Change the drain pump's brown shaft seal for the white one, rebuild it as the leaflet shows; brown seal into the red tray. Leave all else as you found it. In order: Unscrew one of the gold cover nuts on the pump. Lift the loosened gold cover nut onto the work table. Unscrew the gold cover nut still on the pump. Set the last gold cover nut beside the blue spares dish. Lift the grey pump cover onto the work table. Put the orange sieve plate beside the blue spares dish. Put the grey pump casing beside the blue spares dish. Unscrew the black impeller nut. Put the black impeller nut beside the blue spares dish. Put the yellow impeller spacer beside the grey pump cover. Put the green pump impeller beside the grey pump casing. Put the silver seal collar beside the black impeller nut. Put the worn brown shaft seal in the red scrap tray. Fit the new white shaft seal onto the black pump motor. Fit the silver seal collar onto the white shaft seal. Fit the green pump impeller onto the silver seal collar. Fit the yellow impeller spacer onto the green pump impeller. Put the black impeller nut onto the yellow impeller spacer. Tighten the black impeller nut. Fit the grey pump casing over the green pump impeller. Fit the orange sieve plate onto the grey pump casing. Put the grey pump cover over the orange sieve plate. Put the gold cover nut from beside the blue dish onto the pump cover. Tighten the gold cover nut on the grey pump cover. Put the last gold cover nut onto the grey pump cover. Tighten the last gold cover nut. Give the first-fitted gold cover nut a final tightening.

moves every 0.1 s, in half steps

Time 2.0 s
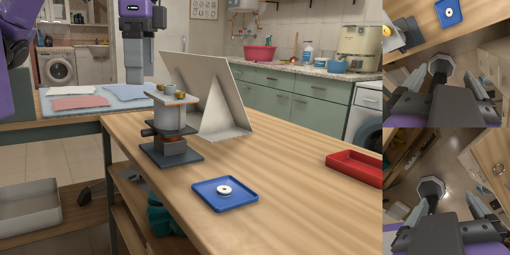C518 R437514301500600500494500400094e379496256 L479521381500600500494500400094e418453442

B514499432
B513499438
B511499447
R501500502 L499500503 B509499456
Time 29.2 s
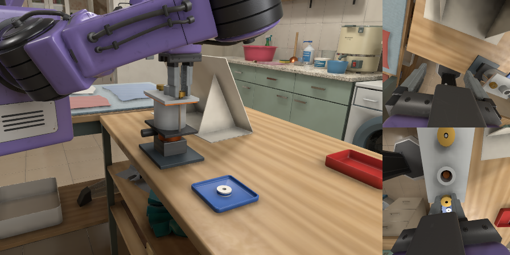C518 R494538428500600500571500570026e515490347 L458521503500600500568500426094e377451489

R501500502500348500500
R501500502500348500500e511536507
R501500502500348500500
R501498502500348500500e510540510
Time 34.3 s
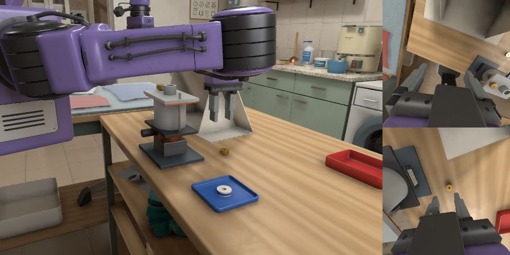C518 R522554443500600500594499535039e519501359 L458521503500600500568500426094e377451489

R435378516498648501500e476398518
R428386518500648500500e468394521
R417396520500648500505e460394523
R407404523501646502500e452392525
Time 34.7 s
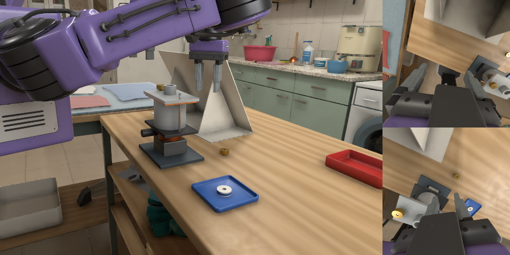C518 R511535446501600500589499454044e514484362 L458521503500600500568500426094e377451489

R395414525501646502500e441392529
R382424531501646502500e430390535
R377448531498636501500e425402538
R379478530498618501500e429420541
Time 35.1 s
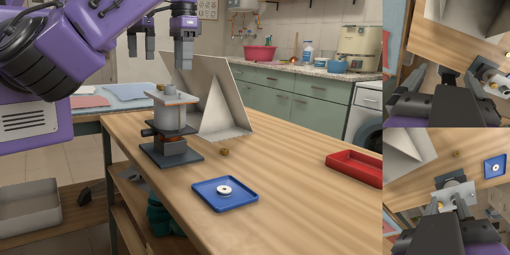C518 R493522451501600500527500404044e504467368 L458521503500600500568500426094e377451489

R403508523501586502500
R440532516501550502500
R472536507
R492526502
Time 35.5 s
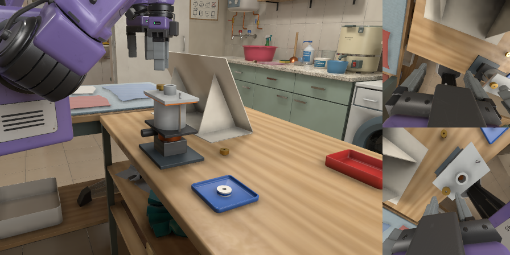C518 R480525454500600500489500401044e497460372 L458521503500600500568500426094e377451489

hold
hold
hold
R500520500
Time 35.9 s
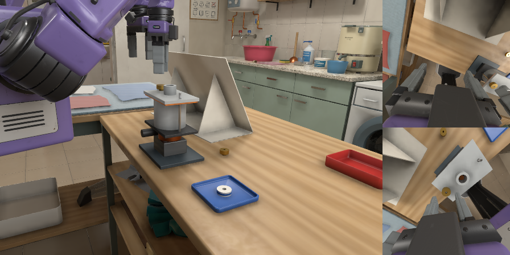C518 R480527454500600500489500401044e497460373 L458521503500600500568500426094e377451489

R500538500
R500554500e517518509
R500554500e517520509
R500544500e514518508
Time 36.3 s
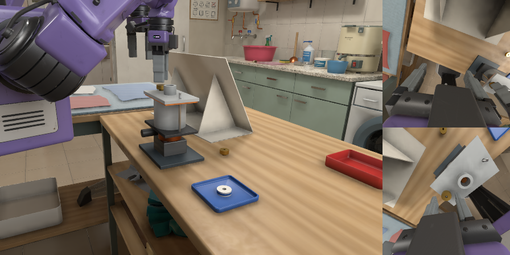C518 R480534454500600500489500401044e499463374 L458521503500600500568500426094e377451489

R500534500
R500520500
hold
hold
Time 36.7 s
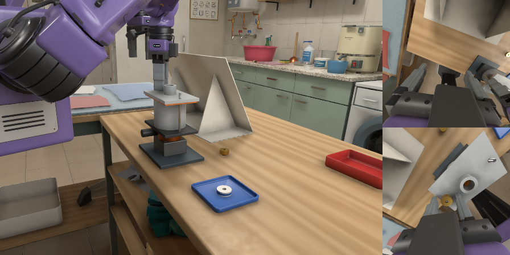C518 R480538454500600500489500401044e500464375 L458521503500600500568500426094e377451489

hold
hold
R500498500500498500460
R500498500500488500460
R500500500500448500460e519522501
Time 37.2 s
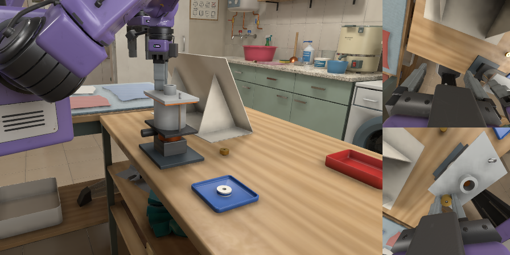C518 R480538454500600500490500400026e500464375 L458521503500600500568500426094e377451489

R500500500500402500500
R500500500500364500500e542554501
R500500500500348500500
R500500500500344500500e541566504
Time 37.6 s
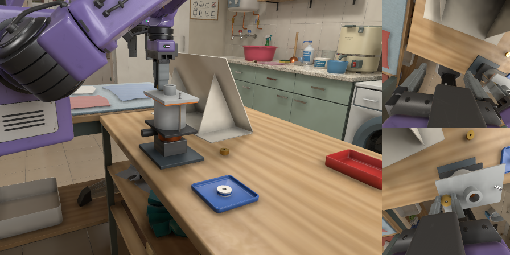C518 R480538454500600500552500414025e506471375 L458521503500600500568500426094e377451489

R500500500500344500500
R500500500501344502500e533566506
R498500501500344500500e528564509
R498500501500344500500
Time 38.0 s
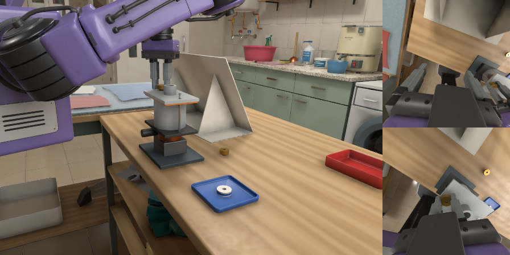C518 R480538454501600500599500486024e511481376 L458521503500600500568500426094e377451489

R498500501500344500500e522562510
R498500501500344500500e519562512
R498500501498344501500
R498500501498344501500e513564515
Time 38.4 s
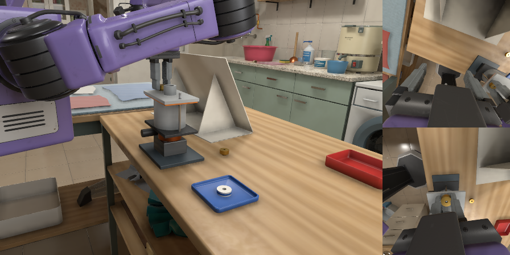C518 R480538454500600500574500568024e514491378 L458521503500600500568500426094e377451489

R498500501498344501500
R498500501500344500500e508566518
R498500501500344500500
R498500501500344500500e501566522
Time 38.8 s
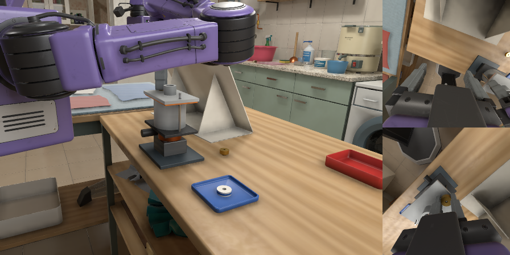C518 R480538454500600500494500600024e516501380 L458521503500600500568500426094e377451489

R498500501500344500500
R499500498500344500500
R499500498500344500500e497534511
R499500498500344500500e499518505
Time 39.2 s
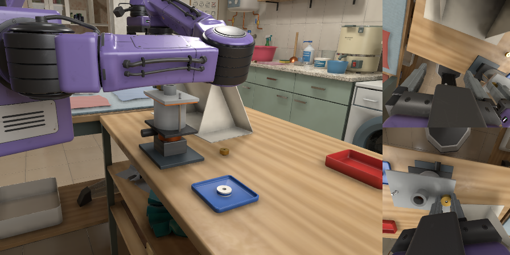C518 R480538454500600500419500559024e516510383 L458521504500600500568500426094e377451489

R499500498500344500500e500506504
R499500498500342500500e500502504
R499500498500350500500e501500502
R499500498500392500500
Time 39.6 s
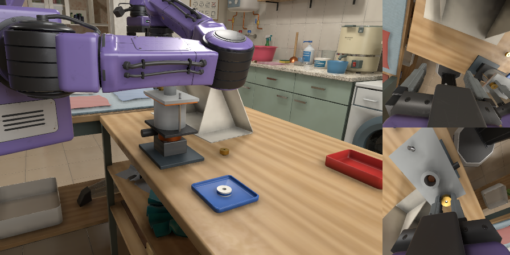C518 R480538454500600500403500474024e516511383 L458521503500600500568500426094e377451489

R499500498500442500512
hold
R500500500500506500500
R500500500500552500500
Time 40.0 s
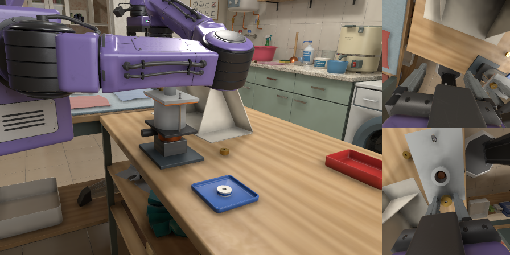C518 R480538454500600500413500452036e516512383 L458521503500600500568500426094e377451489

R500498500500600500500
R500498500500636500500
R500498500500652500500e499436482
R500500500500656500500
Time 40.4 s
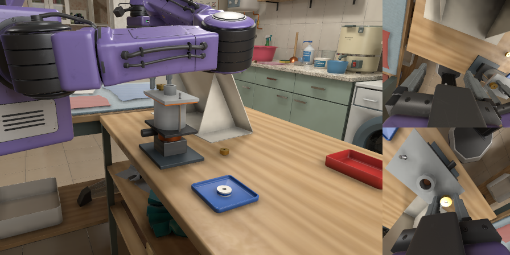C518 R480538454500600500401500514036e516503381 L458521503500600500568500426094e377451489

R500500500500656500500e494442485
R500500500500656500500
R500498500500656500500e488438486
R500498500500656500500
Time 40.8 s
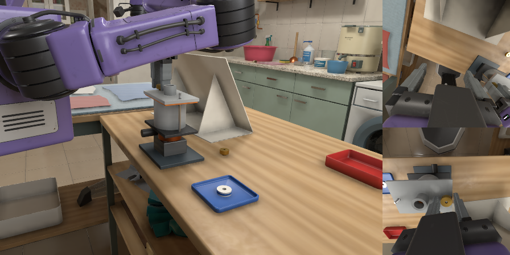C518 R480538454500600500448500585036e515493378 L458521503500600500568500426094e377451489

R500498500500656500500e484442488
R500498500500656500500
R500500500500656500500e480444489
R500500500500656500500
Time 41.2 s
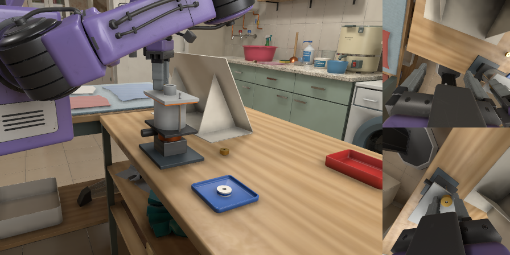C518 R480538454500600500534500594036e511483376 L458521503500600500568500426094e377451489

R500500500500656500500e472442491
R500498500500656500500
R502498499500656500500e466442492
R500498500500656500500
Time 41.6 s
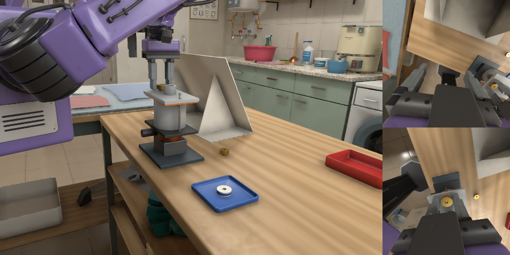C518 R480538454500600500594500533036e506472375 L458521503500600500568500426094e377451489

R500498500500656500500e459442496
R498500501500656500500
R500500500500656500500e449442499
R500500500500656500500
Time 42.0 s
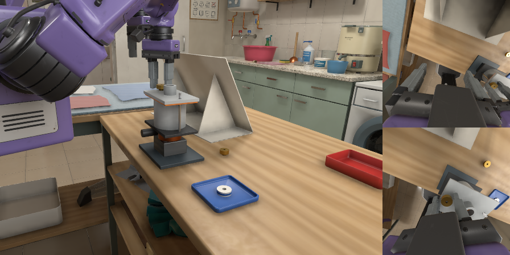C518 R480538454500600500585500448036e498463375 L458521503500600500568500426094e377451489

R500498500500656500500e437444503
R500498500500656500500
R500498500499656498500e427448509
R500500500499656498500
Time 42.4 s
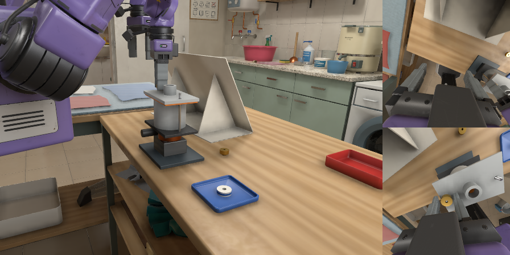C518 R480538454500600500513500401036e487453376 L458521503500600500568500426094e377451489

R500500500500648500500e425458513
R502498499502608499500
hold
hold
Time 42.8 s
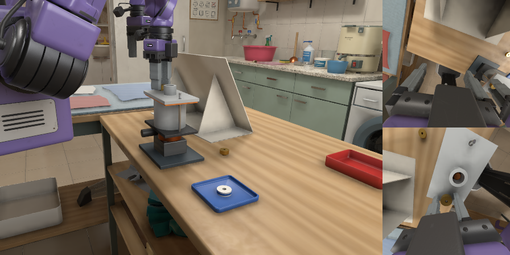C518 R480538454500600500448500414036e477448378 L458521503500600500568500426094e377451489

R500500500500504500500
hold
hold
R500500500500498500464
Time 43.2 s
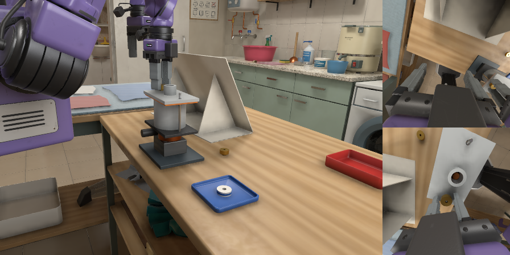C518 R480538454500600500446500416036e477447378 L458521503500600500568500426094e377451489

R500500500500488500500
R500500500500446500500e534516492
R500500500500400500500
R500500500500364500500e576542484
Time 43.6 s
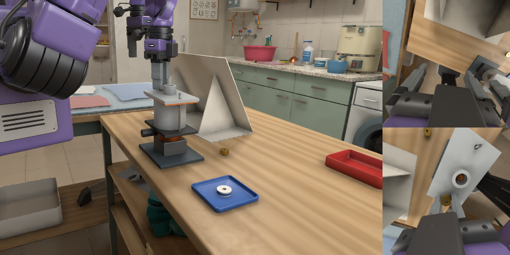C518 R480538454500600500468500405025e481449377 L458521503500600500568500426094e377451489

R500500500500348500500
R500500500500344500500e581556488
R500500500498344501500
R500500500498344501500e572562493
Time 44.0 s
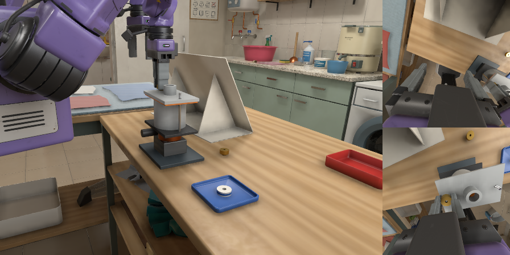C518 R480538454501600500551500414025e493457375 L458521503500600500568500426094e377451489

R500500500498344501500
R500500500498342501500e559566499
R498500501500342500500
R498500501501342502500e548566503
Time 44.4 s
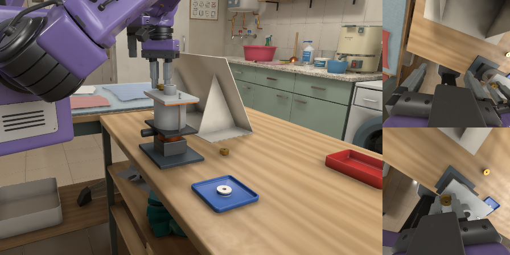C518 R480538454501600500599499486025e503468375 L458521503500600500568500426094e377451489

R498500501501344502500
R498500501498344501500e539564508
R498500501500344500500
R498500501500342500500e531566510
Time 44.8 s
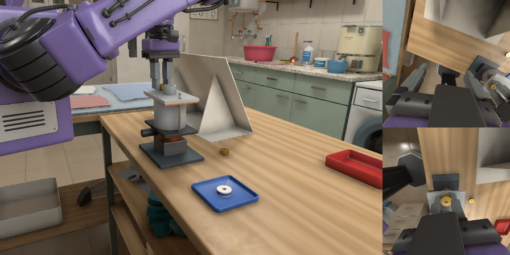C518 R480538454501600500573500568025e509477375 L458521503500600500568500426094e377451489

R498502501501342502500
R498502501499342503500e525566511
R498502501498344501500
R498502501500344500500e518564515
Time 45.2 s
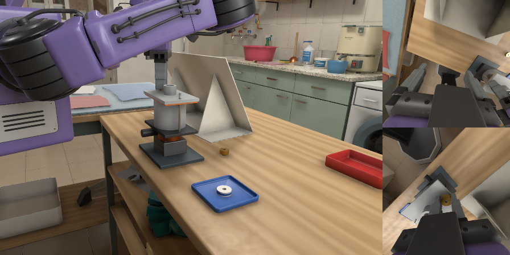C518 R480538454500600500493500600025e513488377 L458521503500600500568500426094e377451489

R497502499500344500500
R497502499500342500500e512564516
R497502499500342500500
R499502498498342501500e506568519
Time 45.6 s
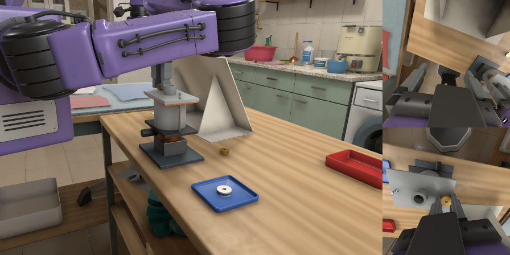C518 R480538454500600500418500557025e515497379 L458521503500600500568500426094e377451489

R499502498498350501500
R499502498500392500500
R499502498500440500511
R499502498500480500500
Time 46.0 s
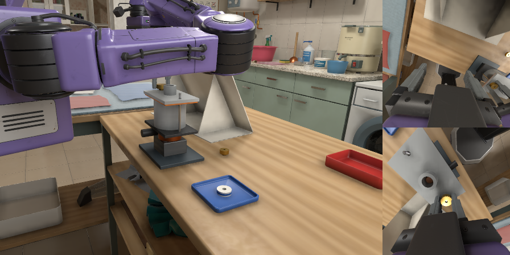C518 R480538454500600500400500493036e516505381 L458521503500600500568500426094e377451489

R499502498500506500500
R498500501500552500500e500482496
R498500501500600500500
R498498501500636500500e497446486
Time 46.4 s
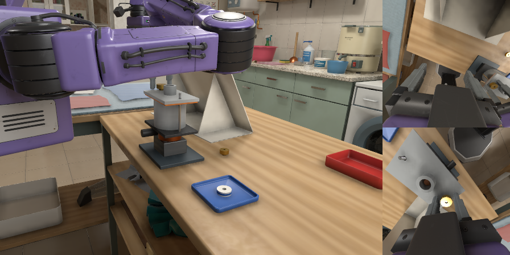C518 R480538454500600500401500513036e516503381 L458521503500600500568500426094e377451489

R500498500500652500500
R500498500500656500500e493442483
R500498500500656500500
R500500500500656500500e488444486
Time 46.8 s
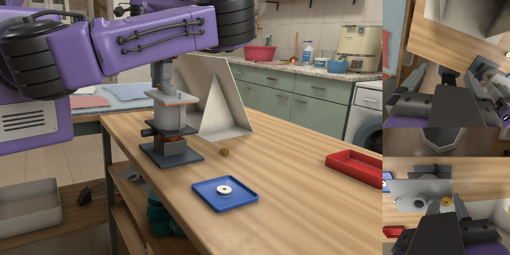C518 R480538454500600500446500584036e515493378 L458521503500600500568500426094e377451489

R500500500500656500500
R500500500500656500500e481442488
R500498500502656499500
R500498500502656499500e475442489
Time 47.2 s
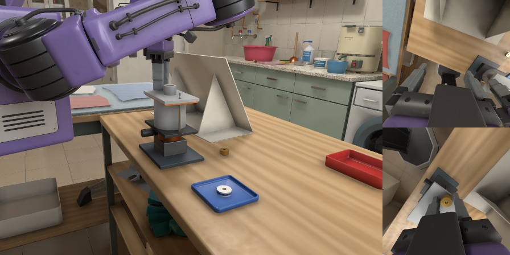C518 R480538454500600500531500595036e512483377 L458521503500600500568500426094e377451489

R499498498500656500500
R499500498500656500500e470442492
R502500499500656500500
R500500500500656500500e463442496
